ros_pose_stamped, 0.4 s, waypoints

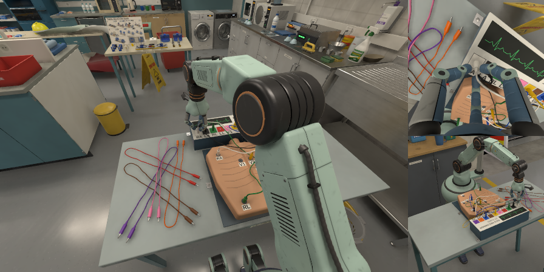R 561 104 122, 0 0 -100, 0 -100 0, 18, tips 0 -18 147, 15 8 146, -14 8 146. Base. Head -13 46. Camera 56 192 587, 68 -16 -72, -22 -97 0
pose: {position: {x: 0.5613, y: 0.1038, z: 0.1221}, orientation: {x: -1.000, y: 0.000, z: 0.000, w: 0.001}}
gripper: {position: 0.0177}
thumb: {thumb_x: 0.0000, thumb_y: -0.0177, thumb_z: 0.1465}
index: {index_x: 0.0145, index_y: 0.0081, index_z: 0.1462}
middle: {middle_x: -0.0141, middle_y: 0.0080, middle_z: 0.1460}
base: {forward: 0.0000, left: 0.0000, turn_left: 0.000}
head: {pan: -0.225, tilt: 0.799}

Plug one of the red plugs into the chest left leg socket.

pose: {position: {x: 0.5615, y: 0.1038, z: 0.1230}, orientation: {x: -1.000, y: 0.000, z: 0.004, w: 0.002}}
gripper: {position: 0.0229}
thumb: {thumb_x: 0.0000, thumb_y: -0.0196, thumb_z: 0.1465}
index: {index_x: 0.0172, index_y: 0.0100, index_z: 0.1469}
middle: {middle_x: -0.0171, middle_y: 0.0100, middle_z: 0.1461}
base: {forward: 0.0000, left: 0.0001, turn_left: 0.000}
head: {pan: -0.223, tilt: 0.799}
